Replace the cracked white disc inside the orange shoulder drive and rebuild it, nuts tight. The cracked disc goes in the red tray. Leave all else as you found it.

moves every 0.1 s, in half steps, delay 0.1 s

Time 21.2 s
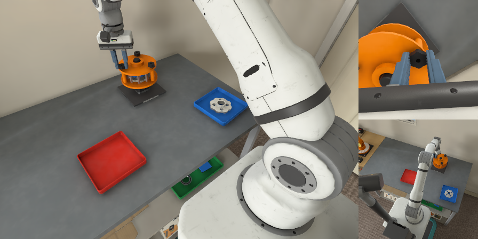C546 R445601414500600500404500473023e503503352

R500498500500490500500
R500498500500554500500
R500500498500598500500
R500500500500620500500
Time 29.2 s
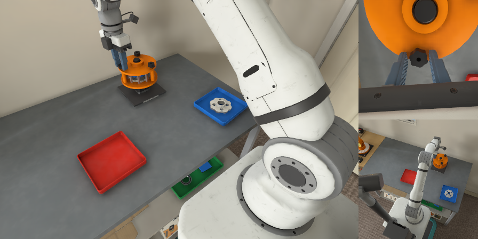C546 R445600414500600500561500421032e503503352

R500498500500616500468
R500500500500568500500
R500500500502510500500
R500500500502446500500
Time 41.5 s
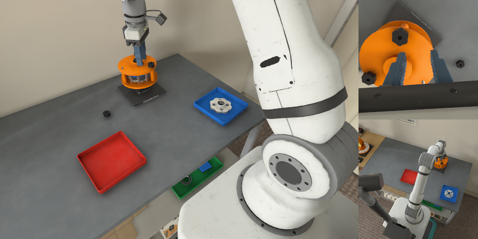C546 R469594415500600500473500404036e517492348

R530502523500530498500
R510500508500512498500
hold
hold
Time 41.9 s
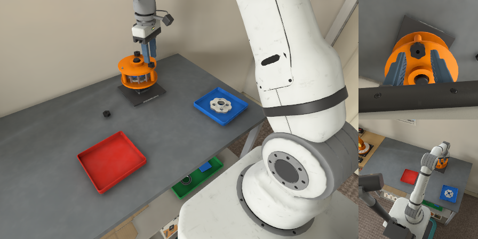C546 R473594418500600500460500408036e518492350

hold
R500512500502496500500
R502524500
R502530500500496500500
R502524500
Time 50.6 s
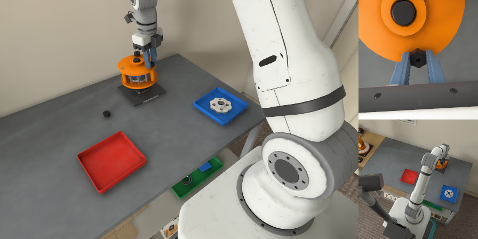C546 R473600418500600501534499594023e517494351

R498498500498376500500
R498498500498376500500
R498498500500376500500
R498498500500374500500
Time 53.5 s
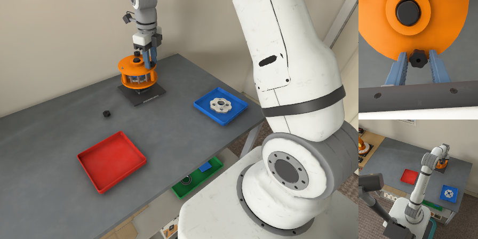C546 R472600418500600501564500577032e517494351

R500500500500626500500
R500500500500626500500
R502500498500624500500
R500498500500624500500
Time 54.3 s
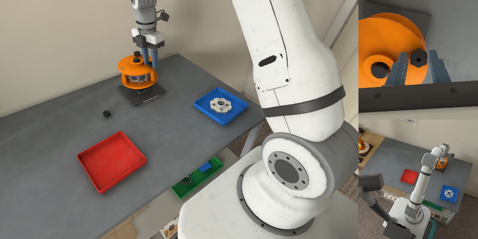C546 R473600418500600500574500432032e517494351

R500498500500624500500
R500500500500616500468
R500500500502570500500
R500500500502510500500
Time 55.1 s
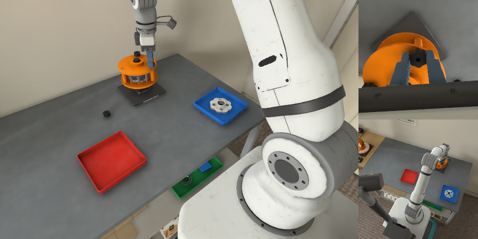C546 R473600418500600500531500405023e517494351

R500498500500376500500
R500498500500374500500
R500498500500374500500
R500498500498374500500
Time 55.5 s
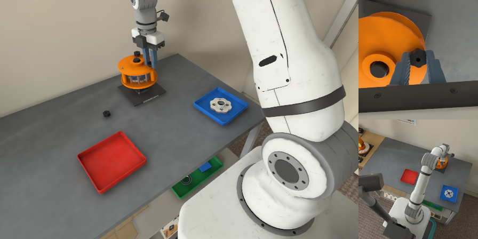C546 R473600418500600501592500462023e517494351

R500498500498376500500
R500498502500376500500
R500498502500376500500
R500498502500374500500
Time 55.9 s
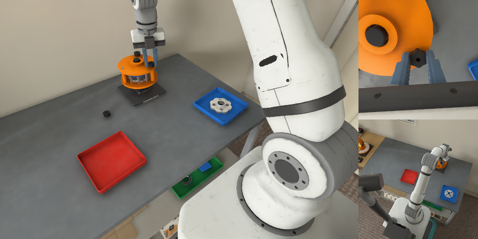C546 R473600418500600501594500535023e517494351

R500498500500374500500
R498498500500376500500
R498498500500376500500
R498498500500376500500
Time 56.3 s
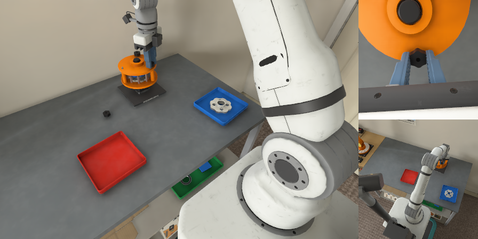C546 R473600418500600500534500594023e518494351

R498498500500374500500
R498498500500374500500
R498498500500374500500
R498498500500376500500
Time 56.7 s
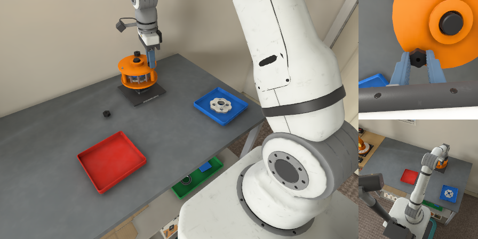C546 R473600418500600500451500587023e517494351

R498498500500376500500
R498498498500376500500
R498498498500374500500
R498498498500384500510
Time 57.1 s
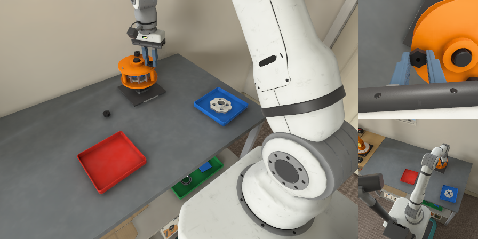C546 R473600418500600500400500509023e517494351

R500498498500430500509
R500498498500488500500
R500498498500552500500
R500500500500594500500
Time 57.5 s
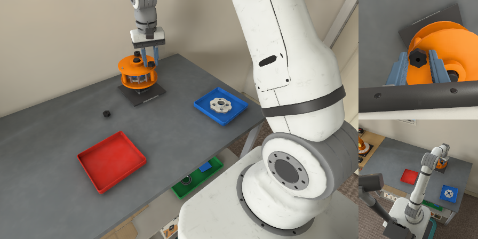C546 R473600418500600500405500470032e517494351

R500500500500616500500
R500500500500620500500
R500500500500620500500
R500500500500618500500
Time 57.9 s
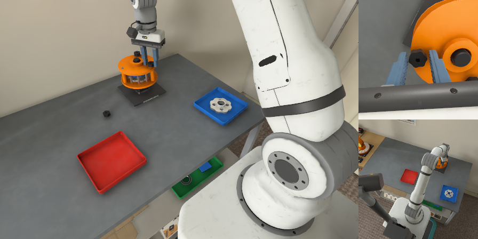C546 R473600418500600500408500540032e517494351

R500500500500618500500
R500498498500620500500
R500498498500620500500
R500500500500620500500
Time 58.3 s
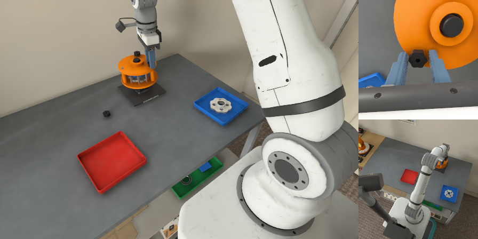C546 R473600418500600500467500594032e517494351

R500500500500618500500
R502500500500618500500
R502498500500618500500
R500500500500620500500
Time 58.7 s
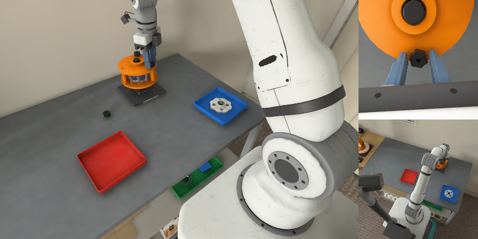C546 R473600418500600500555500583032e517494351

R500500500500620500500
R500500500500620500500
R500498500500620500500
R500500500500620500500
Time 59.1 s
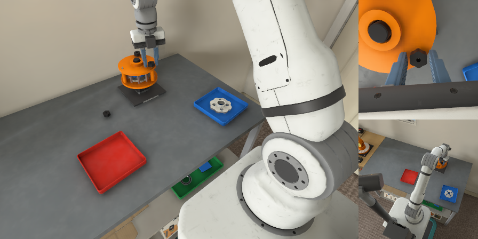C546 R473600418500600500599500515032e517494351

R500500500500618500500
R500500498500610500500
R500498500500574500500
hold
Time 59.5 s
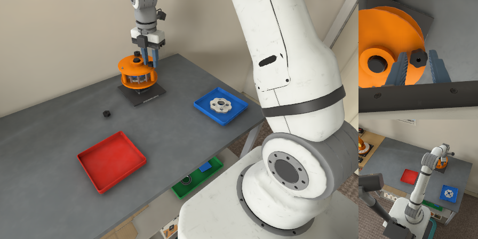C546 R473600418500600500581500442032e517494351

R500500500
R500500498500500500500
hold
hold
R500500500500492500468
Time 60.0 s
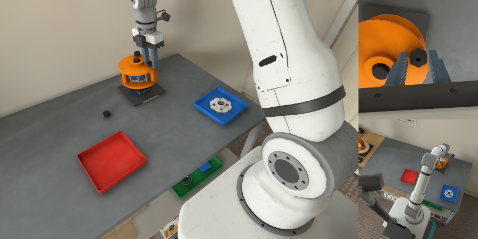C546 R473600418500600500577500436032e517494351

R500500500500478500500
R500500500500438500500
R500500500500400500500
R500498500500378500500
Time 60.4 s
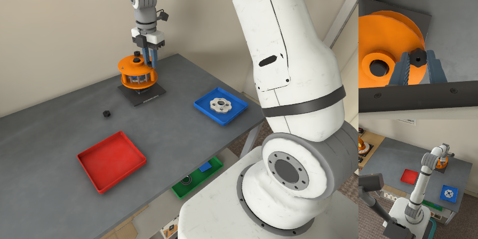C546 R473600418500600500592500460025e517494351

R500498500500374500500
R500498500500372500500
R500498500500372500500
R500498500500374500500
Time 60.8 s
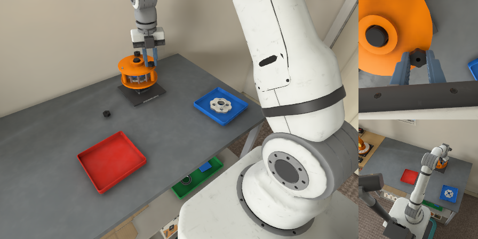C546 R473600418500600501594499534023e517494351

R500498500500374500500
R500498500498372500500
R498498500498372500500
R498498500500372500500
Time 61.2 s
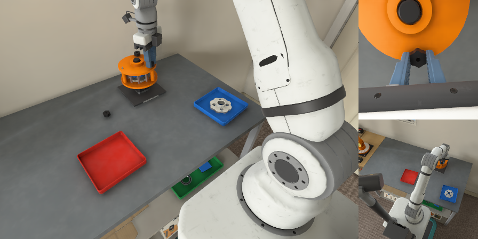C546 R473600418500600501523499597023e517494351

R498498500500372500500
R498498500500372500500
R498498500500374500500
R498496500500374500500
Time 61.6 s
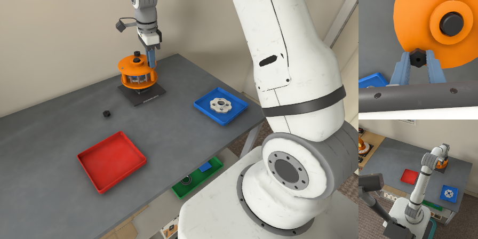C546 R473600418500600501440500580023e517494351

R500494500500380500500
R500496500500420500500
hold
hold
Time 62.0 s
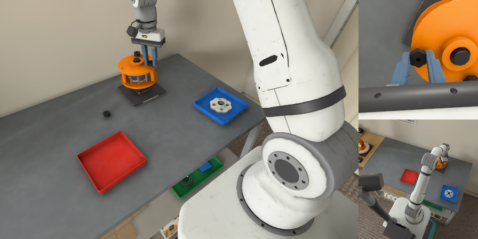C546 R473599418500600501403500525023e518493351

hold
R500480498
R502460498
R508450502500508500500
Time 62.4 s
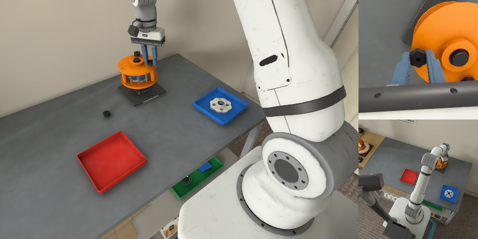C546 R473597418500600501403500525023e518493351

R517456506498518500500
R541472517498540500500
R568484527500564500500
R587502533500586500500
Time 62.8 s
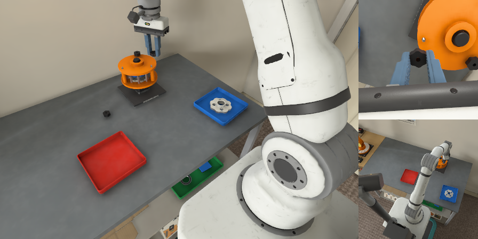C546 R478590420500600500409500543023e521490349

R591518534500600500500
R581538532500608500500
R570552527500610498500
R557566522500610498500
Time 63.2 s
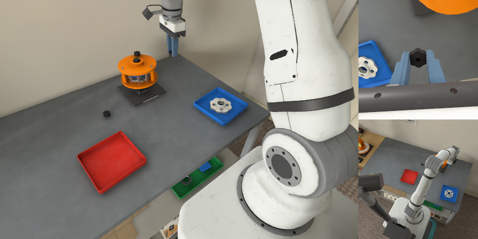C546 R497596427500600500467500594023e529491354

R545576518500610498500
R536586514500612500500
R527592510500610500500
R519598508500606500500
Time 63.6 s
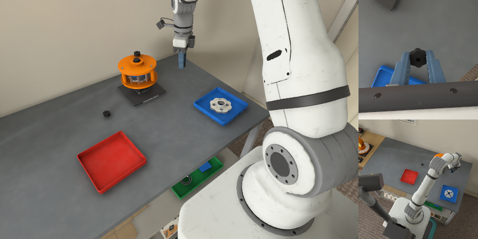C546 R504612431500600500541500591023e530497362

R513600505500598500500
R508588502500578500500
R504570499502554500500
R500546498502528498500
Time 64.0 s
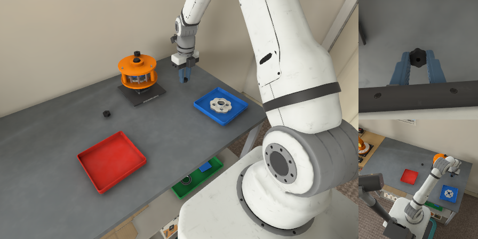C546 R506630431500600500583500556023e529506369

R500530500500510500513
R500514502
hold
hold
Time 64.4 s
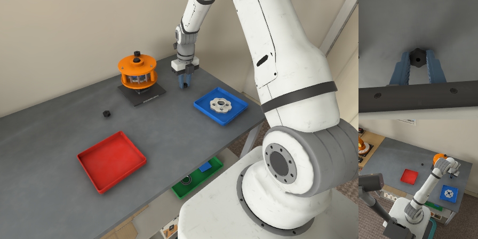C546 R506634432500600500586500552029e528508371

hold
hold
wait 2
R500476500
R500450500
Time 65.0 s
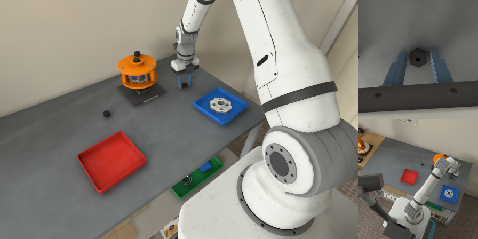C546 R506633431500600500585500552036e528508370

R500414500
R498394500500510500500
R487382501500546500500
R472386504500586500500
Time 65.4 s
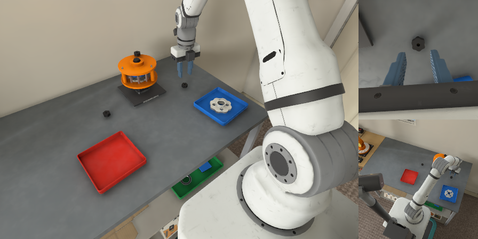C546 R505614432500600500591500542036e531498362

R453404508500608500500
R438426511498614500500
R428450513498614500500
R423464514500616500500
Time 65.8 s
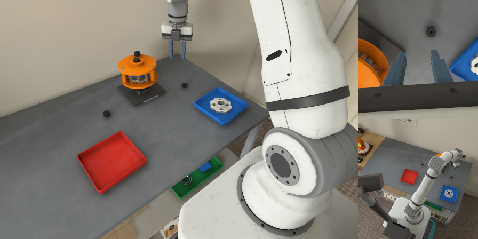C546 R494598433500600500594500467036e527495358

R421476514500616500500
R419482513500616500500
R415488514500614500500
R411492516500614500500
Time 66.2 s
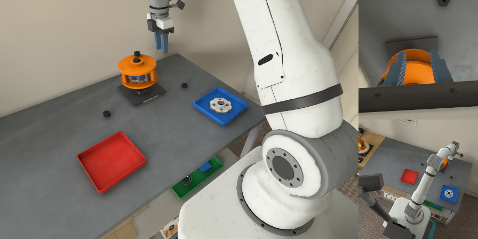C546 R478593436500600500543500410036e519500360

R409496515500610500500
R411500516500602500500
R421504514502582500500
R438506511502560500500
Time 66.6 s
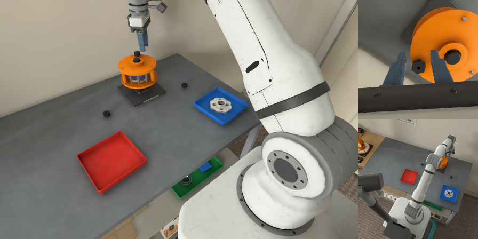C546 R460593439501600500475500403036e510511364

R464504507502532502500
R485500503500512502500
hold
hold
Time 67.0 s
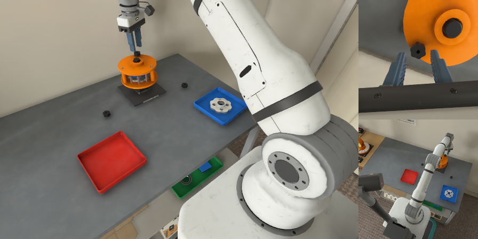C546 R456594440500600500461500408036e507514365

hold
R502514498
R502526498
R500530500500498500500
R500524500
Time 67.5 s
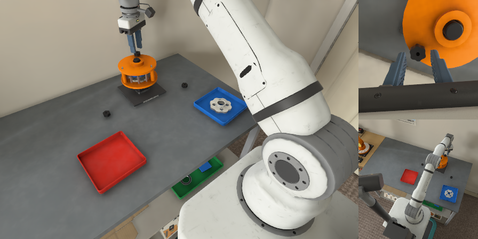C546 R456597440500600500462500408036e507515366

R500518500
R500516500
hold
hold
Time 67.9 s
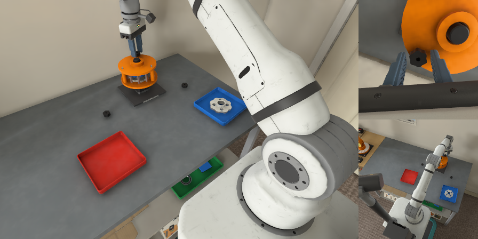C546 R456601440500600500462500407036e507516366

hold
R500498498500500500479
hold
hold
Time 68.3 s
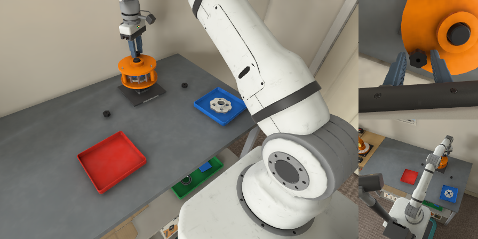C546 R456601440500600500462500407030e507516366

hold
hold
hold
R500500500500500500491
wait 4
R500500500500482500500
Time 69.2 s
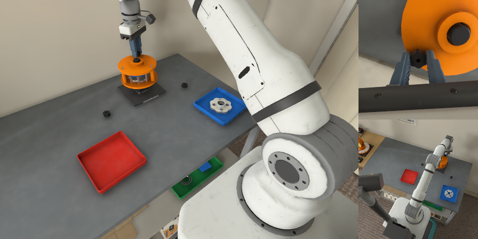C546 R456601440500600500462500407023e507516366

R500500500500456500500
R500500500500420500500
R500500500500392500500
R500500500500376500500
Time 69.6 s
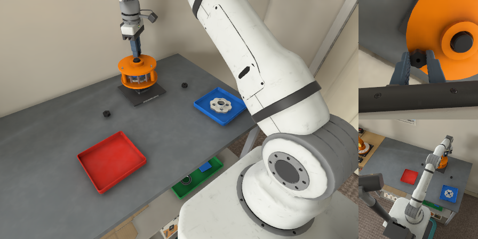C546 R456601440500600500499500400023e507516366

R500500500500372500500
R500500500500372500500
R500500500500372500500
R500500500500372500500
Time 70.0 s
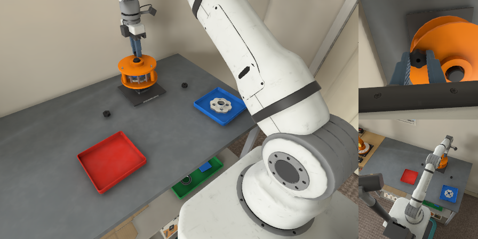C546 R456601440500600500576500435023e506516366

R500500500500372500500
R500500500500372500500
R500500500500372500500
R498500500500372500500
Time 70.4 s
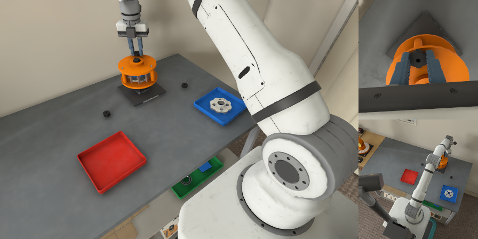C546 R456601440500600501598500518023e506516366

R498500500500372500500
R498500500500372500500
R498500500500372500500
R498498500498372500500
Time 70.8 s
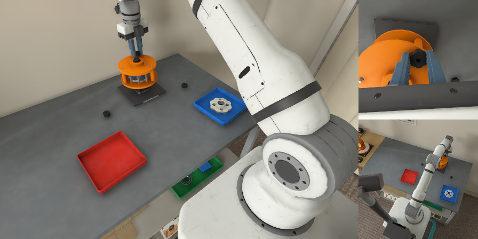C546 R456601440500600501549499587023e507516366

R498498500500372500500
R498498500500372500500
R498498500500372500500
R498498500500372500500
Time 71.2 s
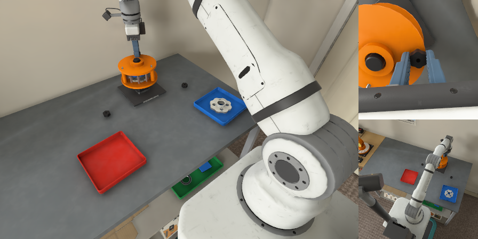C546 R456601440500600500463500593023e507516366

R500498500500372500500
R500498500500372500500
R500498500500372500500
R500498500500372500500
